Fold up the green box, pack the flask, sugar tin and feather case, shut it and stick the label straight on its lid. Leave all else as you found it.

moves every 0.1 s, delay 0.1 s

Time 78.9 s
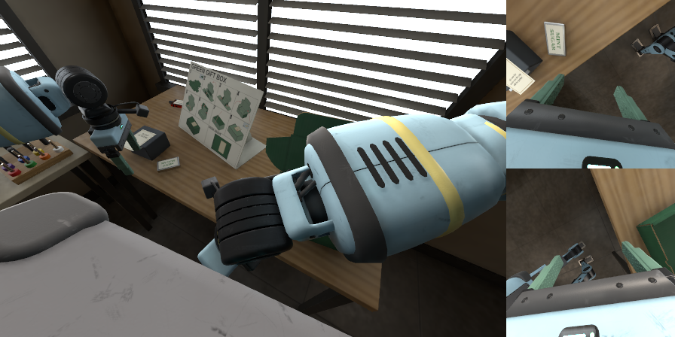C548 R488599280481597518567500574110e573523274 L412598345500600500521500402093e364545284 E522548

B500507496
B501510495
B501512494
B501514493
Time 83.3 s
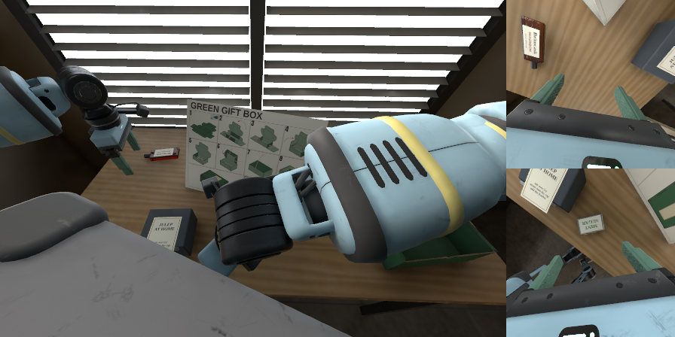C548 R489599280481597518567500574110e573523274 L412598345500600500521500402093e364545285 E522548

B500506497
hold
hold
hold
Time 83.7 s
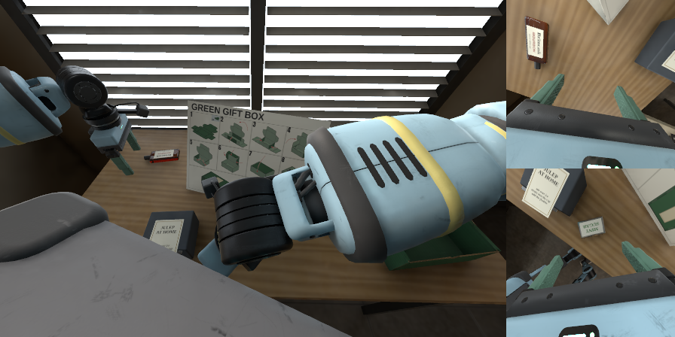C548 R489599280481597518567500574110e573523274 L412598345500600500521500402093e365545284 E522548

hold
hold
hold
hold
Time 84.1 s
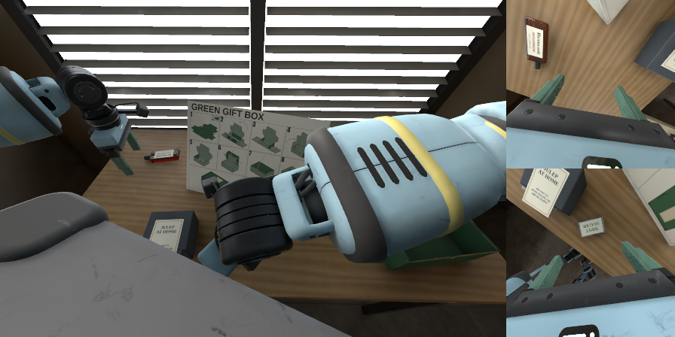C548 R488599280481597518567500574110e573523274 L412598345500600500521500402093e364545284 E522548

hold
hold
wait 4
R501524504 L492506520500501500500
R502545507500499500500 L483512540500502500500
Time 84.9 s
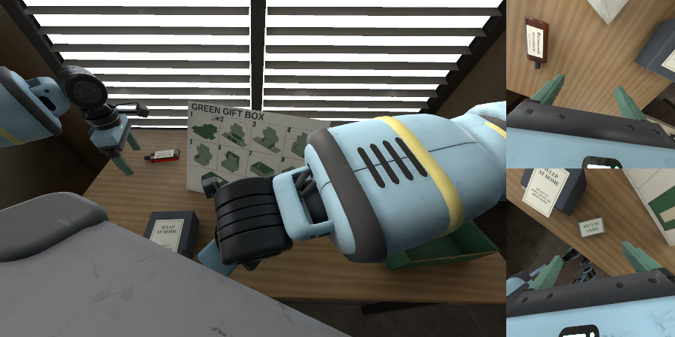C548 R489603281481597518567499574110e573525275 L411599349500600501521501402093e365545287 E522548

R502534506 L480516547500502500500
R501511503 L480515547500502501500
L480514546500502501500
L481513546501502500500
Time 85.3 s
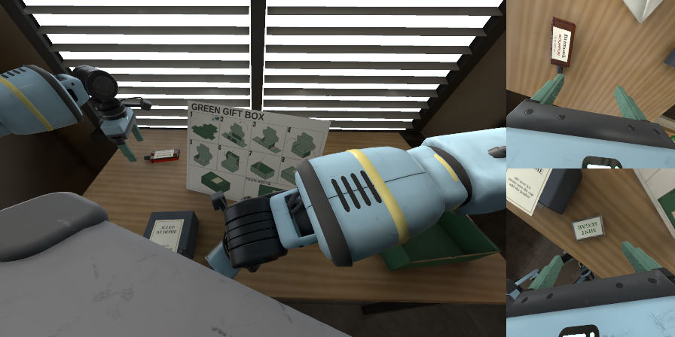C548 R489611282480597517566500575110e572531276 L402605369500600499518499402093e374547298 E522548

L482513544501502500500
L483512541501502501500
L488508529
L495503513
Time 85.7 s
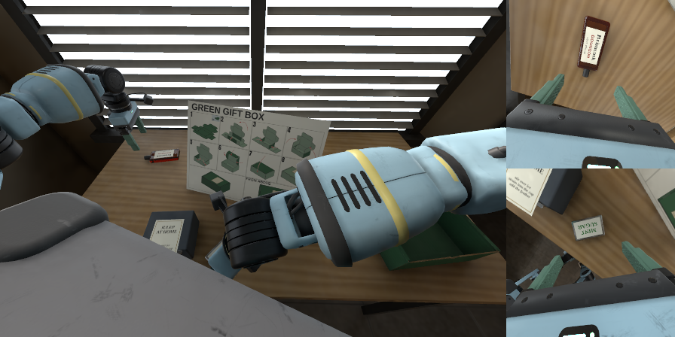C548 R489611282481597517566500575110e572531276 L396610385500600499515499401093e385550309 E522548

L498500503
hold
L500500500500500500496
R496509503 L507509502
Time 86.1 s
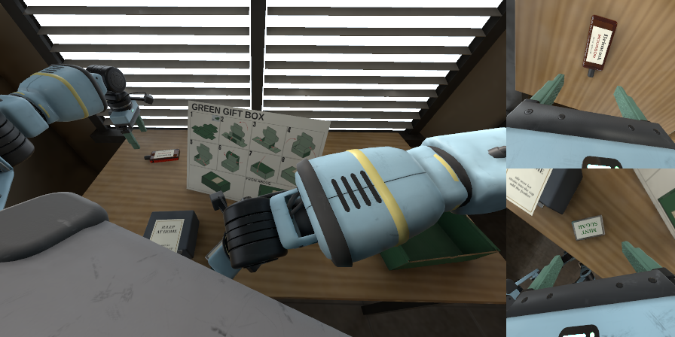C548 R489611282481597518566500575110e572531276 L395610386500600500515500401089e386550310 E522548

R489523509500501500495e485513505 L517523504500500500496e509505506
R485531512 L523531506
R485532512 L522532506501500500496
R488529510 L519530504
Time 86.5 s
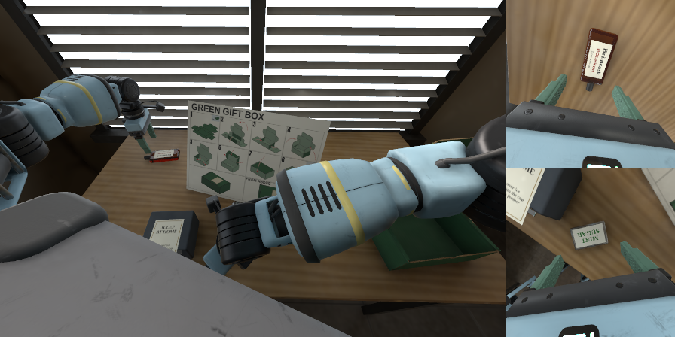C548 R484621286481597517567500574105e567536278 L403620388500600500515500401081e390552312 E522548

R490526507500500500496 L515526503500500500496
R493524505 L510523502
R496522504e491512501 L506521501500500500497
R498515502 L503515500
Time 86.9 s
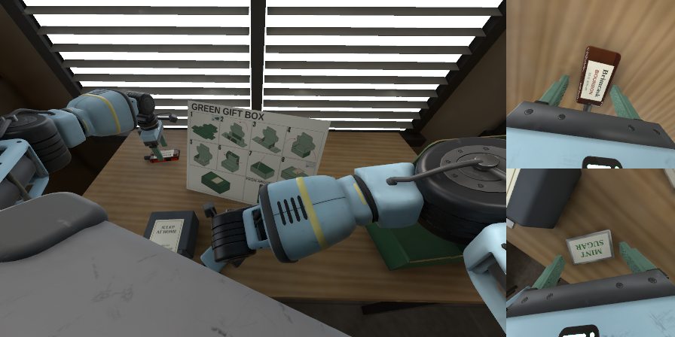C548 R480634289481597517567500574101e560546279 L409633389500600500516500401074e396559315 E522548

L500506500
L500501500
R500500500500500500496 L501500500500500500496
R500500500
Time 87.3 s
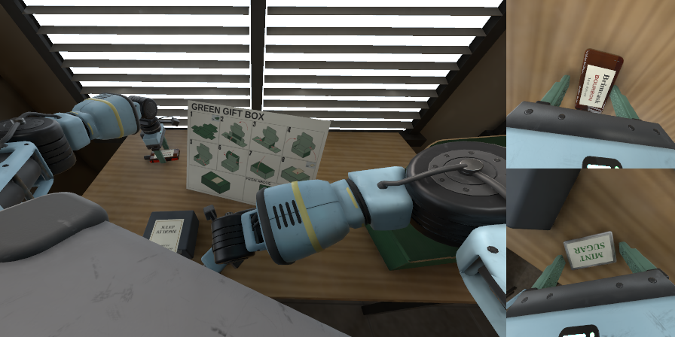C548 R480635289481597517567500574097e560547279 L409634389500600500516500401070e397559316 E522548

R500500500500500500496 L500500501500500500496
hold
R500500500500500500496 L500500500500500500496
hold
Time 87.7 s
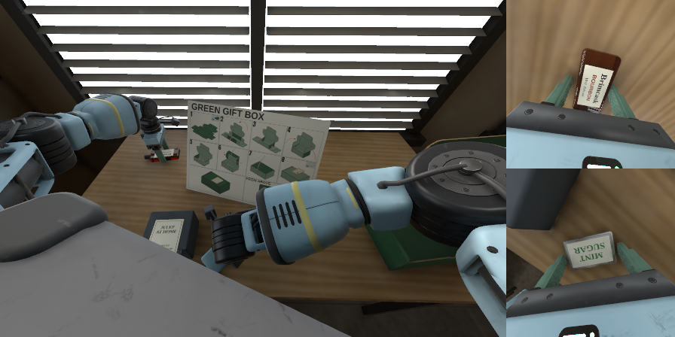C548 R480635289481597517567500574089e560547279 L409635389500600500516500401062e397559316 E522548

R500500500500500500496 L500500500500500500496
hold
R500500500500500500496 L500500500500500500496
hold
R500500500500500500496
R500491500 L500491500
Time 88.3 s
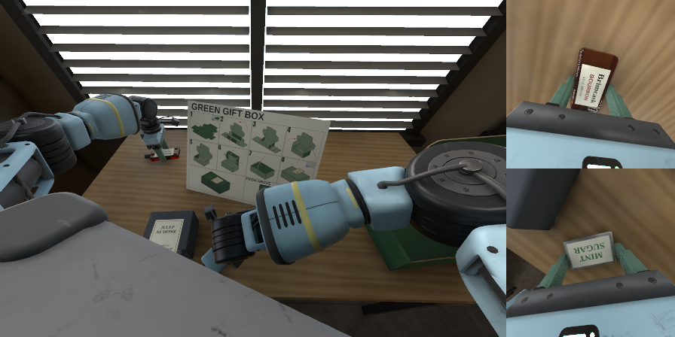C548 R480635289481597517567500574084e560547279 L409634389500600500516500401058e397559316 E522548

R500478500 L500478500
R500469500 L500468500
R500468499 L500466500e493483497
R500476500 L500476500e496486499
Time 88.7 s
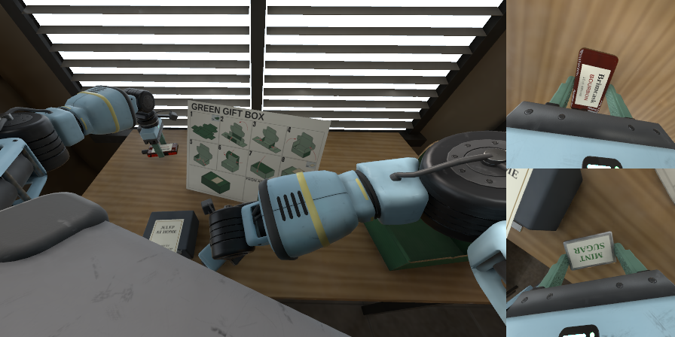C548 R480625289481597517567500574084e562540279 L409625389500600500516500401058e394554315 E522548

L500489500
R500499500
R500500500
hold
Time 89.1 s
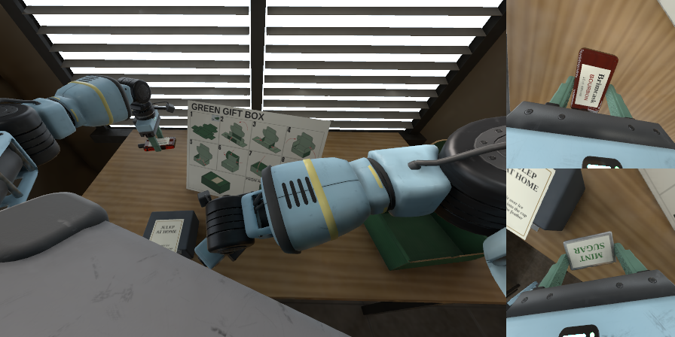C548 R480621289481597517567500574084e562538279 L409620389500600500516500401058e393553314 E522548

R509494500500502500500 L501494489
R522486500500504500500 L502485472
R530481499500505500500e530481493 L503478460
R535479498500507500500 L505475453
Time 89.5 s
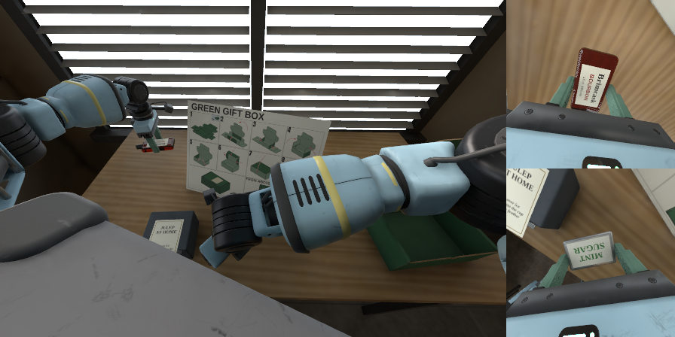C548 R486617289481597518570500572084e570534277 L409616381500600500516500401058e383550307 E522548

R538480499500508500500 L507474451
R540484499500508500500 L511477451499500499500
R541487499500509500500 L517480453
R543490499499510500500e537488481 L524484454
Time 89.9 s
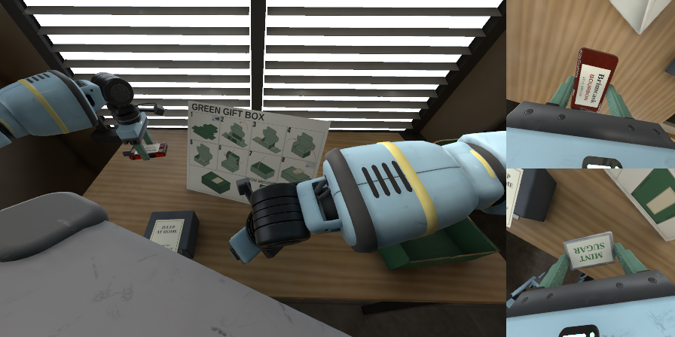C548 R503609289483596521578500563084e587528271 L413606360500600501516501401058e371547294 E522548

R544492499499510500500e535489479 L529487455
R544494499500510499500e535493478 L533489455
R545496498500511499500e534496476 L536492456
R545495498500511500500e535495472 L538492459
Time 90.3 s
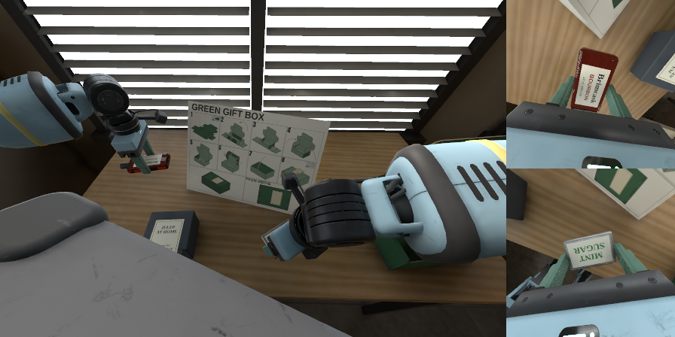C548 R522606288487597523587500550084e603525260 L426601340500600501516501401058e367546290 E522548

R544494499500511500500e533494471 L540492461499500499500
R544495499500511500500 L544494465
R545495499500511500500 L547496470
R545495499500511499500 L550498475e528498534
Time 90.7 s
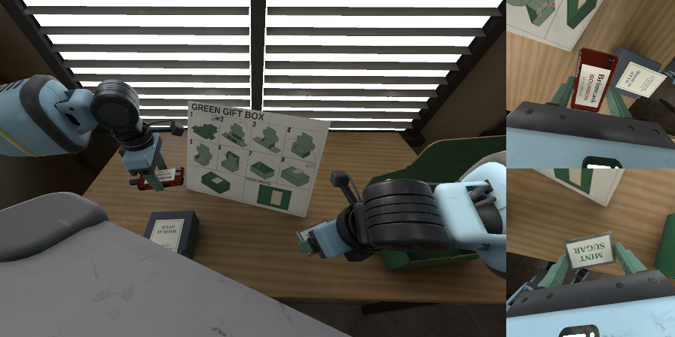C548 R542604288491596525594500534084e617524246 L443598324500600501516501401058e373546297 E522548

R545495498499511499500 L552499479e537497538
R545495498500511500500 L553499482e544498539
R545495499500511500500 L553499482e550499537
R545496498500511500500 L553499481e552499533
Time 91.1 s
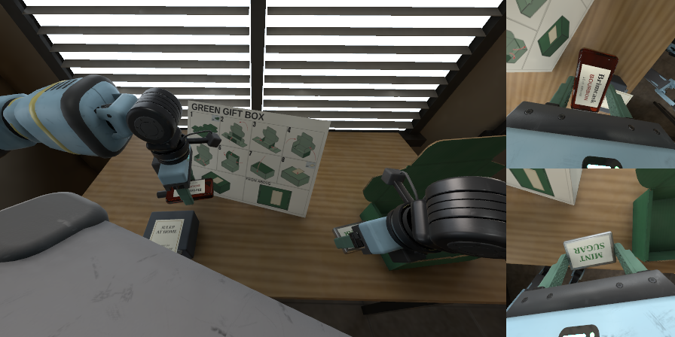C548 R562601287495597525598500518084e627525230 L466598315500600500516500401058e392545314 E522548

R545494498500511499500 L553499482500500500500e556499530
R545494498500511499500 L553500482e559499525
R539496498500510500500 L546500484e552500518
R522497500 L526498492e529498508
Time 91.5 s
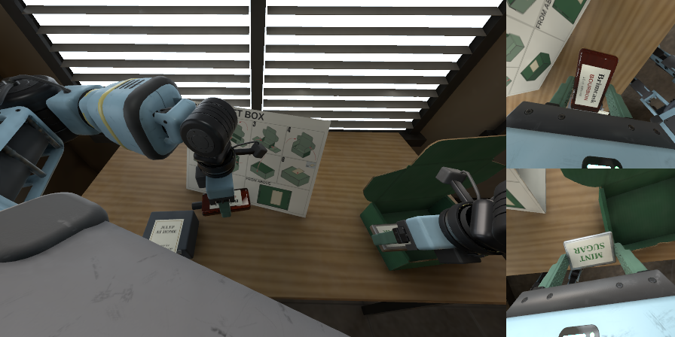C548 R579599286499597526600500504084e632526218 L486598308499600500516500401058e411545323 E522548

L507500498
hold
R498499500
hold
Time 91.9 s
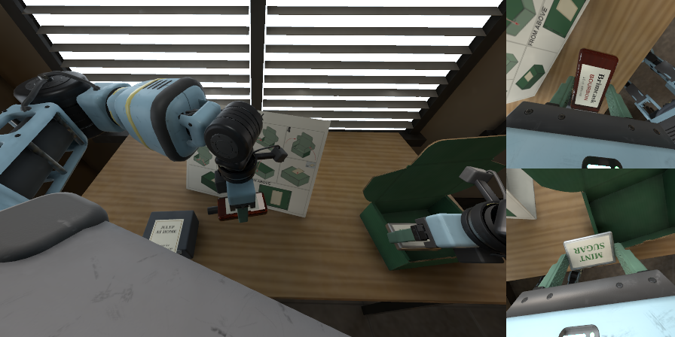C548 R585599286500597526600500499084e633527214 L493598306500600500516500401058e419544325 E522548

hold
hold
R500500500
hold
